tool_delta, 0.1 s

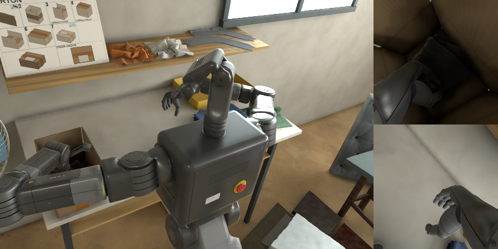R 11 867 1263, 0 100 0, -74 0 67, 53, tips 15 13 124, 21 81 125, 4 81 125, -12 82 122, -28 84 109. L -342 957 811, 28 92 -28, 48 -39 -78, 14, tips 15 -32 125, 21 -61 126, 4 -61 125, -12 -62 122, -28 -64 109. Base. Camera 1805, 6 60 80, 99 -10 0

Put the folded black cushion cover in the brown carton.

R500500500500500500499t500500500i500500500m500500500r500500500l500500499 L503501501500501498501t500500500i500499499m500500500l500500500 B500500500
